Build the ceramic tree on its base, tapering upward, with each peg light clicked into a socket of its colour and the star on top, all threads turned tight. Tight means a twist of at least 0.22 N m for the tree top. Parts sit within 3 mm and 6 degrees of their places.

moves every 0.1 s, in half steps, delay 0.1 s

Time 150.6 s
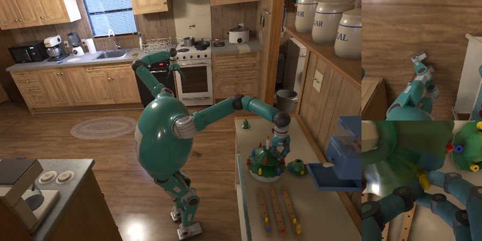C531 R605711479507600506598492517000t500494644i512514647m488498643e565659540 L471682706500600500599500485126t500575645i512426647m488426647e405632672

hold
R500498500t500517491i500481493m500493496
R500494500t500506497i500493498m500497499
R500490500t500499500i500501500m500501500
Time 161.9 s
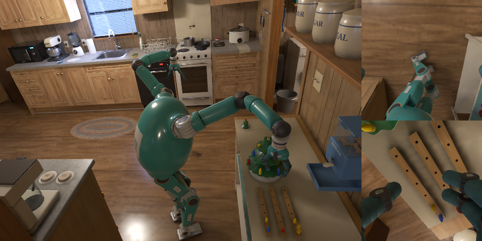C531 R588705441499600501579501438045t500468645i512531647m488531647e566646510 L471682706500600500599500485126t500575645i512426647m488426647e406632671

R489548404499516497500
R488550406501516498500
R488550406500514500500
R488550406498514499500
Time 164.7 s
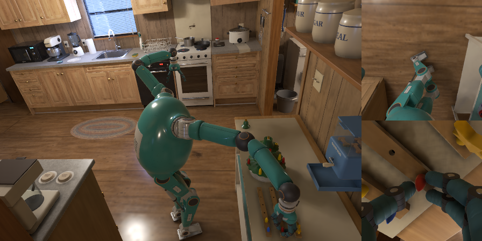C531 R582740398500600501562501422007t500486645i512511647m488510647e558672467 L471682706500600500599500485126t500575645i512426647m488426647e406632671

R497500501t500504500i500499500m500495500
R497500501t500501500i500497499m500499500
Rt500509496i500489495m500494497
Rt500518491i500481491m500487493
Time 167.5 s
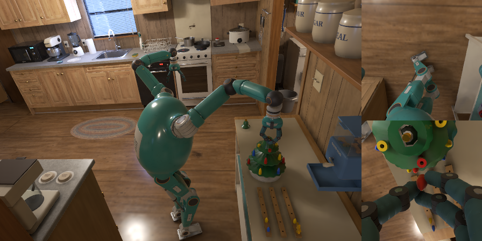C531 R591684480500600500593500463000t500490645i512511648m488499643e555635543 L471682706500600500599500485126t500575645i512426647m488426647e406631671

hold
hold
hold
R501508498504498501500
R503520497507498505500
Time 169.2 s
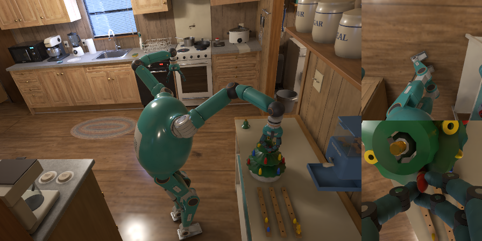C531 R592696480497600506593505464000t500491643i512511647m488497642e559641541 L471682707500600500599500485126t500575645i512426647m488426647e406631672

Rt500516492i500482493m500494497
R503510499t500505498i500493498m500498499e499500502
R502500501t500499500i500501500m500501500e498494499
R500496500t500498500i500502500m500503500e497496501
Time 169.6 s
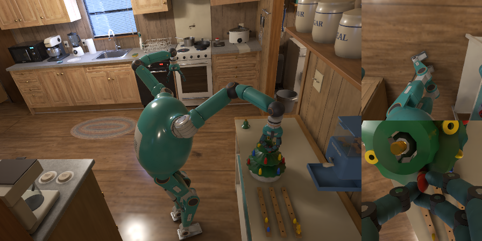C531 R592696480496600506593506464000t500490644i512513647m488498642e558640541 L471682706500600500599500485126t500575645i512426647m488426647e406632671

R500492500t500497500i500503500m500504500e497494501
R500484500t500496500i500504500m500505501
R500478500t500488501i500510499m500518503
R498464499500492500500i500508500m500520504
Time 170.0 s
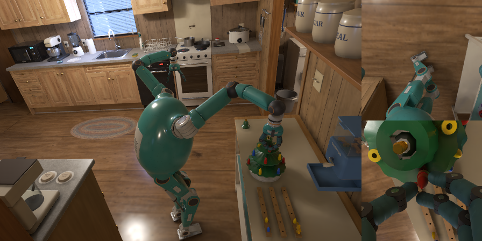C531 R592693480496600506593506464010t500484644i512518647m488505643e558638541 L471682706500600500599500485126t500575645i512426647m488426647e406632671

R499456497500482500500t500492501i500506500m500517503
R503466493501472498500m500510502
R503484486499466497500t500498501
R504498478499462497500m500503501
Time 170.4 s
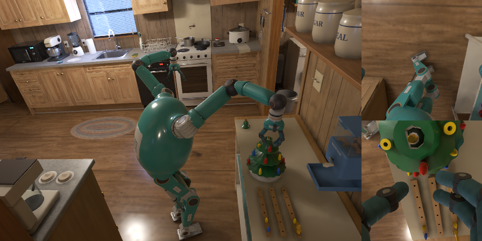C531 R592686478497600505599504486030t500476645i512523647m488522646e556634538 L471682706500600500599500485126t500575645i512426647m488426647e406632671

R504508472501462498500e499484474
R504516467501464498500e502488471
R504520467501464496500m500501500
R504524465501462498500
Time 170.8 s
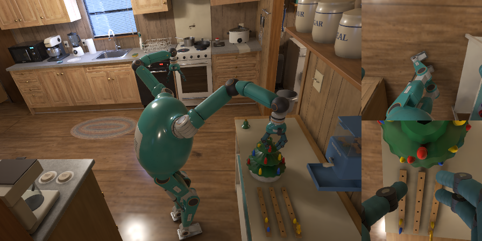C531 R593689471497600505599503510031t500475646i512524647m488523647e557632532 L471682706500600500599500485126t500575645i512426647m488426647e406631671

R504524465499462497500
R504522465499462497500
R504522465499462497500
R505522463499462497500
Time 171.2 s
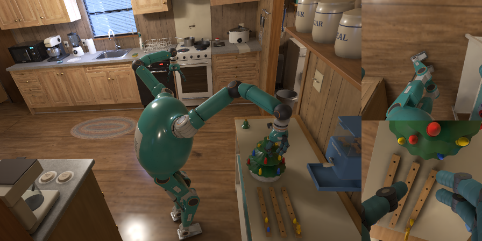C531 R594694464497600504592501538031t500475646i512524647m488523647e559632526 L471682706500600500599500485126t500575645i512426647m488426647e406631671

R505522463501464498500
R504524465501464498500e503498463
R504524465499462497500e502498465
R504522465499462497500e502500467
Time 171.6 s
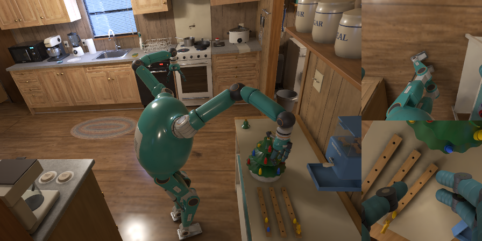C531 R595699455498600504576499565031t500475646i512524647m488523647e560632518 L471682706500600500599500485126t500575645i512426647m488426647e406632671

R504522465499462497500
R504522465501464498500
R505522463501462498500
R504522465499462497500
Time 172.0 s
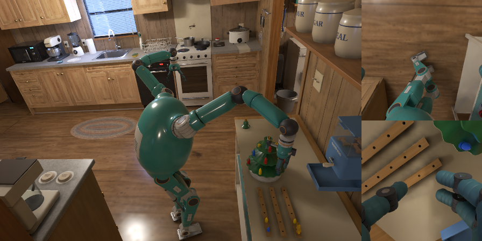C531 R596704447498600504554498584031t500475646i512524647m488523647e561634510 L471682706500600500599500485126t500575645i512426647m488426647e406632671

R504522465499462497500
R504522465498464499500
R503522463498464499500
R504522465499462497500
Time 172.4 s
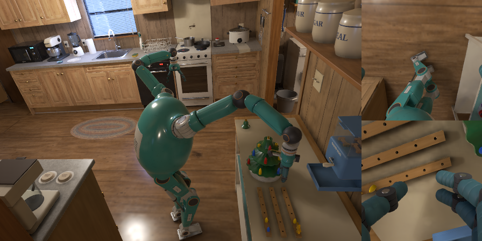C531 R597708441498600503532498595031t500475646i512524647m488523647e561636502 L471682706500600500599500485126t500575645i512426647m488426647e406632671

R505522463501462498500
R504522465500462500500
R504524465498462499500
R504524465499462497500e494510459
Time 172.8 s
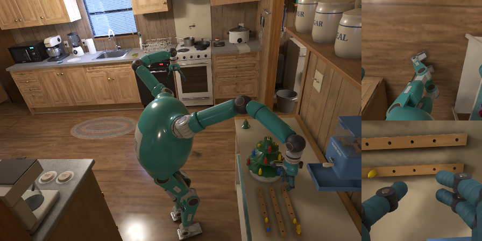C531 R598713433498600502503498600031t500475646i512524647m488523647e561639494 L471682706500600500599500485126t500575645i512426647m488426647e406632671

R503522463499464497500
R505522463499462497500
R504522465499462497500
R504522465500462500500
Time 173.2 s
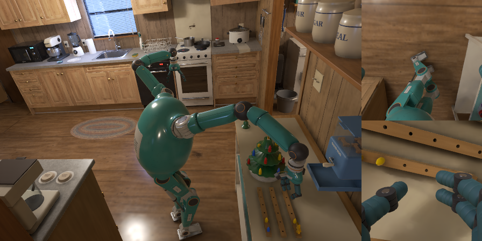C531 R599718425499600502475498597031t500475646i512524647m488523647e560643485 L471682706500600500599500485126t500575645i512426647m488426647e406632671

R505522463500462500500
R505524463499462497500
R504522465499464497500e500536470
R504520465498464499500e503550474 Le500500500
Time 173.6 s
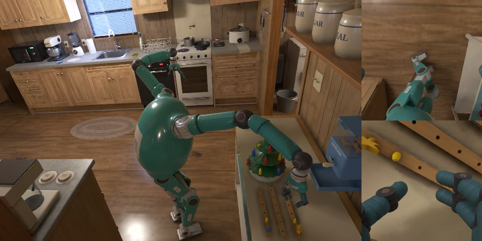C531 R600723418499600501449498586031t500475646i512524647m488523647e559650477 L471682706500600500599500485126t500575645i512426647m488426647e406632671

R505522463498462499500e502556471
R506526468501464498500e495552468
R504532472500470500500e492552469
R503530480498480499500e497540480
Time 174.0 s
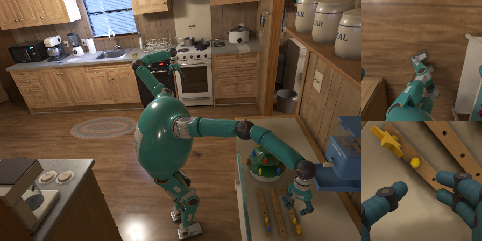C531 R601729411499600501429498570031t500475646i512524647m488523647e558662470 L471682706500600500599500485126t500575645i512426647m488426647e406632671

R502526490498488499500e503530493
R501516496501496498500e501518498
hold
hold
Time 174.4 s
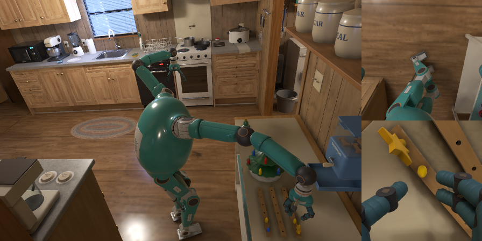C531 R601732409500600501425499566031t500475646i512524647m488523647e558666469 L471682706500600500599500485126t500575645i512426647m488426647e406632671

hold
R500514500t500505500i500495500m500495500
R500530500
R500532500t500505500i500495500m500495500
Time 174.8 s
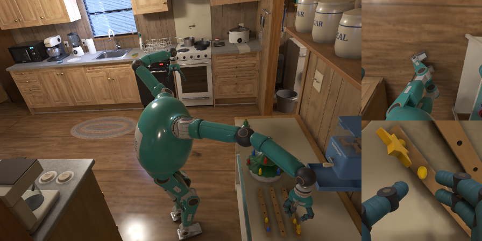C531 R601736409500600501425499566023t500479646i512520647m488520647e559668469 L471682706500600500599500485126t500575645i512426647m488426647e406632671

R500528500t500505500i500494500m500495500
R500520500t500505500i500495500m500495500
R500512500t500505500i500494500m500495500
Rt500505500i500494500m500495500
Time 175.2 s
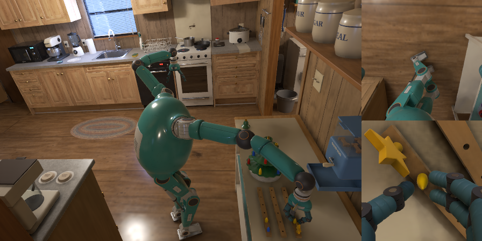C531 R601740409500600501425499566012t500485646i512514647m488514647e559671469 L471682706500600500599500485126t500575645i512426647m488426647e406632671

Rt500505500i500494500m500495500
R503500499t500505500i500494500m500495500
Rt500500499i500500499m500495500
Rt500499500m500495500
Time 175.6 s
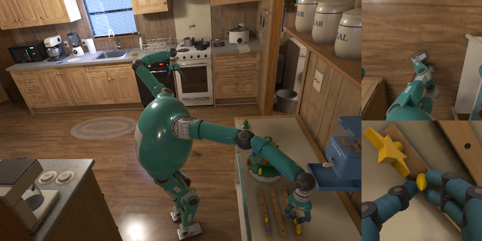C531 R601740409500600501425499566006t500488646i512512648m488509647e558671468 L471682706500600500599500485126t500575645i512426647m488426647e406632671

R503500499t500502500i500496499m500499500
R501500498t500512496i500489497m500494497
R501498498t500521490i500481493m500487493
R500488500t500526485i500476488m500483490
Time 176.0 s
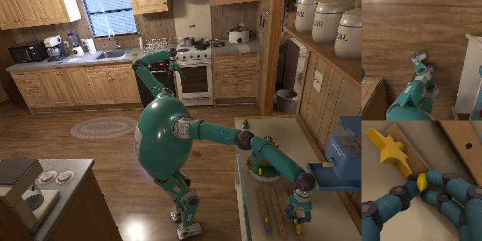C531 R602740409500600501425499566000t500492645i512513648m488500643e558671468 L471682706500600500599500485126t500575645i512426647m488426647e406632671

R499472502t500520488i500476488m500489494
R499452508500510500500t500513493i500479490m500496498
R500436517499522502500t500507497i500483493m500501501
R504436542499530502500
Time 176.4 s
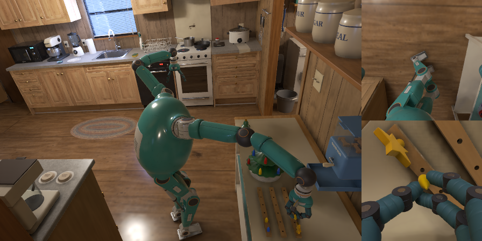C531 R602730410499600501431499572000t500492644i512513648m488500643e559665471 L471682706500600500599500485126t500575645i512426647m488426647e406632671

R504444563500534500500
R506450577500538500500t500510496i500482492m500498499
R504452581500540500500t500509497i500483493m500499500
R503454582500538500500t500511495i500481492m500497499
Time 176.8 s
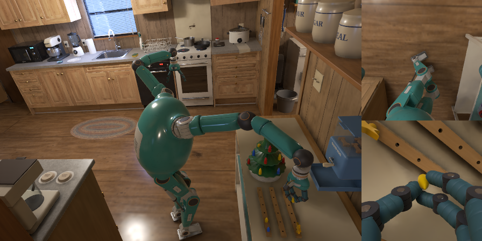C531 R603717428500600500456500590000t500492645i512513648m488500643e565652489 L471682706500600500599500485126t500575645i512426647m488426647e406632671

R503454582501538503500t500510495i500482492m500498499
R503456582501538503500t500509496i500483493m500499500
R503454582499538502500
R503454582500538500500
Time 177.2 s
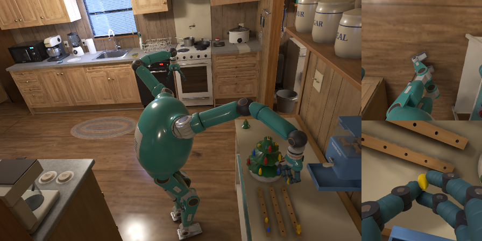C531 R603708444500600500480500598000t500492645i512513648m488500644e566644508 L471682706500600500599500485126t500575645i512426647m488426647e406632671

R504454581502536501500m500499499
R506454581502538501500
R506454581502538501500
R503454582502538501500
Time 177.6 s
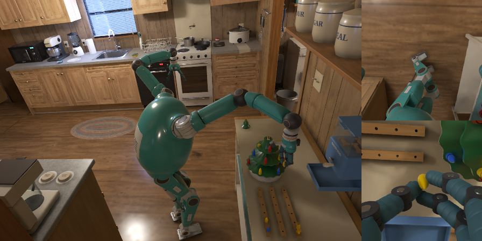C531 R604698462500600500508500600000t500492645i512513648m488500643e563640524 L471682706500600500599500485126t500575645i512426647m488426647e406632671

R503456582499538502500
R503454582499538502500
R504456581502538501500
R504460574502536501500
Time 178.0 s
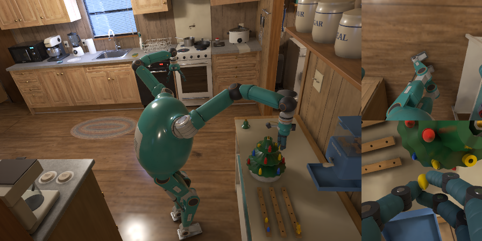C531 R605687481499600500539500592000t500492645i512513648m488500643e559639537 L471682706500600500599500485126t500575645i512426647m488426647e406632671

R503466565500532500500t500508497i500482492
R504484546500522500500
R501500526502512501500
R501506509
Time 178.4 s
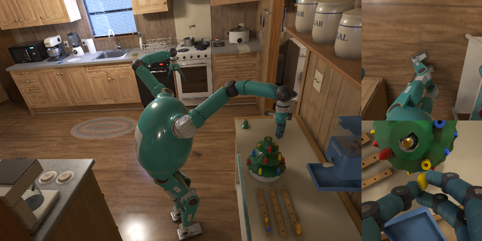C531 R605685490499600500552500586000t500491645i512512648m488500643e557639544 L471682707500600500599500485126t500575645i512426647m488426647e406632671

hold
R500502500500500500500
hold
R500502500
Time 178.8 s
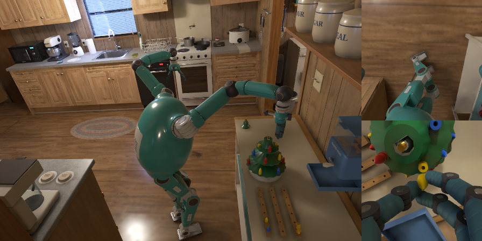C531 R605685490499600500552500585000t500491646i512512648m488500643e557639544 L471682706500600500599500485126t500575645i512426647m488426647e406632671

R503510499502500501500
R503522499504500501500
R503532499504500501500
R500536500504500501500
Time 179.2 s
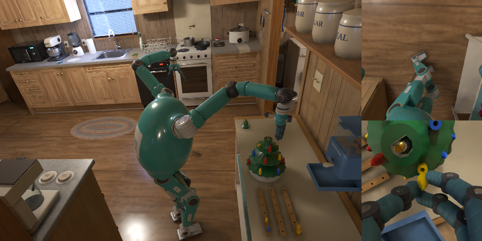C531 R606690490498600503552499585000t500491646i512512648m488500643e558641544 L471682706500600500599500485126t500575645i512426647m488426647e406632671

R500532500
R500524500
R500522500e500506504
R500524500t500510496i500481491m500498499e500506504
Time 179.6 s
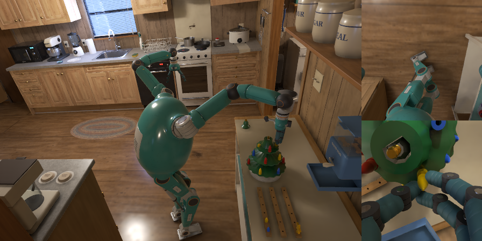C531 R605695490498600503552498585000t500491646i512512648m488500643e559643544 L471682706500600500599500485126t500575645i512426647m488426647e406632671

R500524500t500512494i500479490m500496498e500508506
R502524501t500515493i500477489m500494497
R502524501t500516492i500475487m500493496
Rt500522488i500477490m500492496
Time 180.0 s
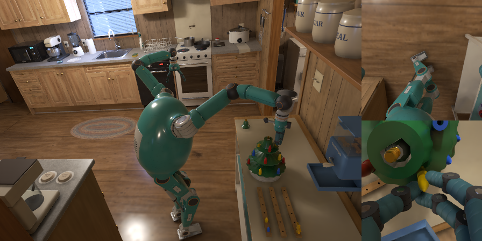C531 R605696490498600503552498585000t500492644i512512647m488499642e559644545 L471682707500600500599500485126t500575645i512426647m488426647e406631671

Rt500524486i500476489m500491495
hold
Rt500517491i500481492m500493496
R501512503t500506498i500493498m500498499
R500502500t500499500i500500501m500501500
R500496500t500498500i500501500m500502500
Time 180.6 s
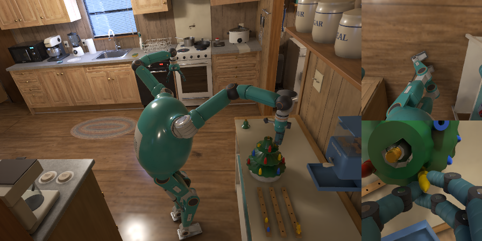C531 R605696490498600503552498585000t500492644i512514647m488498642e559643544 L471682706500600500599500485126t500575645i512426647m488426647e406632671

R500492500t500497500i500502500m500503500
R499486502t500496500i500504499m500505500
R500478500t500487501i500511499m500518503
R499462497500494500500i500509499m500520504
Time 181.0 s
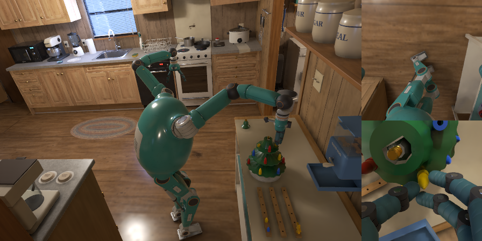C531 R605694490498600503552498585005t500488644i512517647m488503642e558642544 L471682706500600500599500485126t500575645i512426647m488426647e406632671

R496448492500486500500t500491501i500505500m500517504
R488454474501476498500t500496500i500501500
R481472453499466497500t500498500m500505501
R474496437498462499500
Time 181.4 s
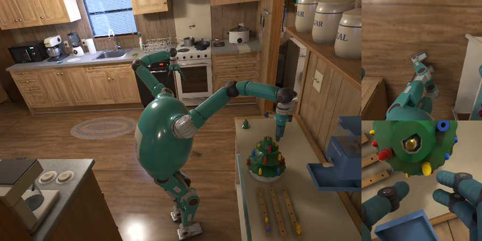C531 R603684484499600503537498593030t500476645i512524647m488522647e557636539 L471682706500600500599500485126t500575645i512426647m488426647e406632671

R471514429500462500500e504484461
R471526428500462500500e505486457
R473532430498462499500
R472536432499464497500
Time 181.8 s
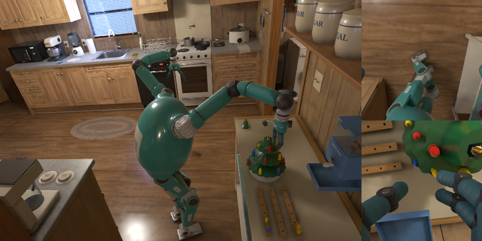C531 R598687471498600503513498599031t500476645i512524647m488523647e559633530 L471682706500600500599500485126t500575645i512426647m488426647e406632671

R472538432498464499500
R473540430498462499500
R473540430498462499500
R472542432500462500500
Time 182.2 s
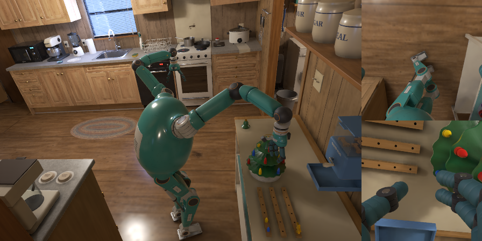C531 R592695456499600502485498599031t500476645i512524647m488523647e560634520 L471682706500600500599500485126t500575645i512426647m488426647e406632671

R471542434500462500500
R472540432498462499500
R472540432499462497500
R472540432499462497500e494500436
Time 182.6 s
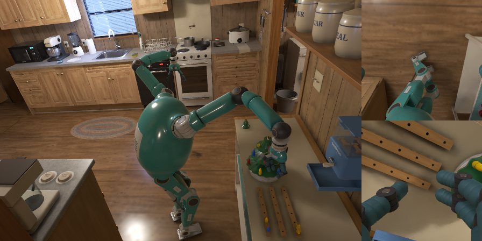C531 R586704441499600502457498590031t500476645i512524647m488523647e561635507 L471682706500600500599500485126t500575645i512426647m488426647e406632671

R473540435498462499500
R473540435498464499500
R474542433498464499500
R472540432498462499500
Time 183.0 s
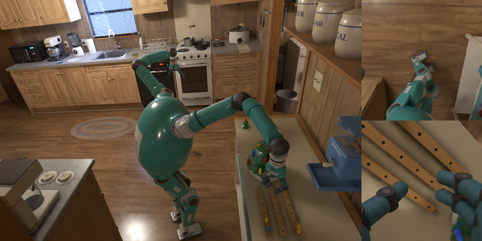C531 R579714424499600501431499573031t500476645i512524647m488523647e559637493 L471682706500600500599500485126t500575645i512426647m488426647e406631671

R471540434500462500500
R470540431500462500500
R472542432498464499500
R476542438498466499500
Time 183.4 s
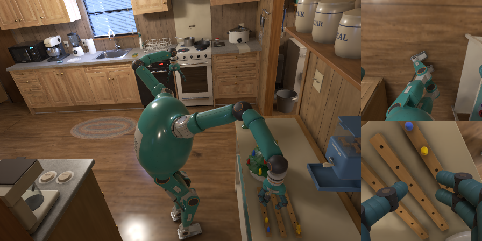C531 R574722411499600501416498553031t500476645i512524647m488523647e556642478 L471682706500600500599500485126t500575645i512426647m488426647e406631671

R479542447498470499500
R485538467498482499500
R493530485498492499500
R500516496
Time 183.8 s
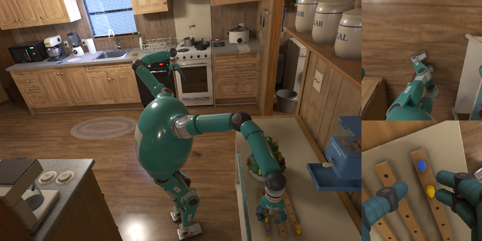C531 R570730402499600501407499537031t500476645i512524647m488523647e553647469 L471682706500600500599500485126t500575645i512426647m488426647e406631671

hold
hold
hold
R500514500t500504500i500495500m500495500
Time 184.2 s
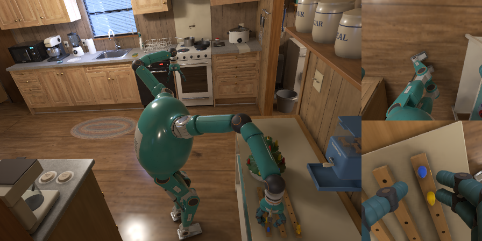C531 R570732402499600500407499537031t500476645i512524647m488523647e553647469 L471682706500600500599500485126t500575645i512426647m488426647e406631671

R500528500t500505500
R500532500i500494500m500494500
R500528500t500505500i500494500m500494500
R500520500t500505500i500494500m500494500
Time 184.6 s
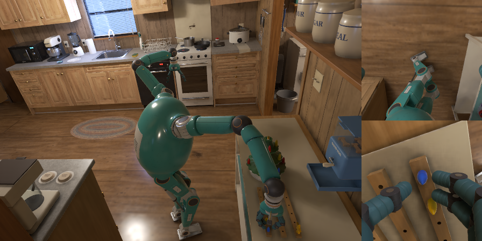C531 R570738402499600500407499537017t500482645i512517647m488516647e553650468 L471682706500600500599500485126t500575645i512426647m488426647e406631671

R500512500t500505500i500494500m500494500
Rt500505500i500494500m500494500
R501502498t500505500i500494500m500494500
Rt500505500i500497499m500494499
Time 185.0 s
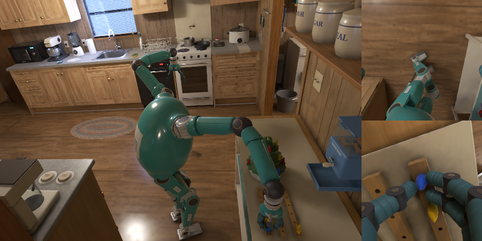C531 R570739402499600500407499537007t500487645i512512647m488510647e554651468 L471682706500600500599500485126t500575645i512426647m488426647e406631671

R503500499t500499500i500499499m500494499
Rt500508496i500490496m500494497
Rt500518491i500483493m500488494
Rt500525486i500478490m500484491
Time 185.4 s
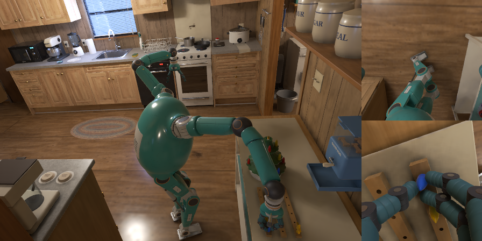C531 R570740401499600500407499537000t500491644i512512647m488500643e554651468 L471682706500600500599500485126t500575645i512426647m488426647e406631671

R502498501t500522488i500477489m500488493
R502486501i500475488m500490495
R501470503i500474487
R502446511
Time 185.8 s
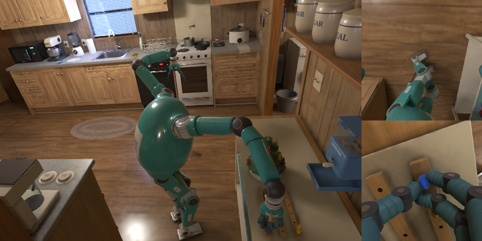C531 R571736402499600500407500537000t500493644i512512647m488498642e554650469 L471682706500600500599500485126t500575645i512426647m488426647e406631671

R505428526502502501500t500517491i500476489m500492496
R514428554t500512494i500480491m500497498
R519436580500504500500t500511495
R525440595500506500500t500514493i500478490m500495497
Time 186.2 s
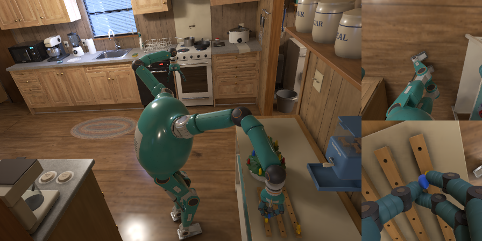C531 R574720415500600500408500539000t500492644i512512647m488499643e556639481 L471682706500600500599500485126t500575645i512426647m488426647e406631671

R525444595t500517491i500477489m500492496
R523446594502504501500t500519489i500475488m500491495e501454590
R523446594502504501500t500518490i500476488e495458588
R523446594500504500500t500512494i500480491m500497498e493464589
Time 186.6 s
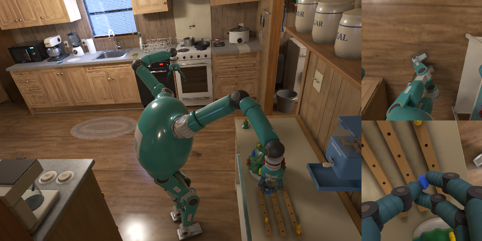C531 R578709433500600500409500542000t500492644i512512647m488498642e556629501 L471682706500600500599500485126t500575645i512426647m488426647e406632671

R525444593500504500500t500508497i500483493m500499500e489470588
R525444595502504501500t500506497i500484493m500501500
R523448594501504503500t500508497i500483493m500499500
R525446595502504501500t500508497i500485494m500499500
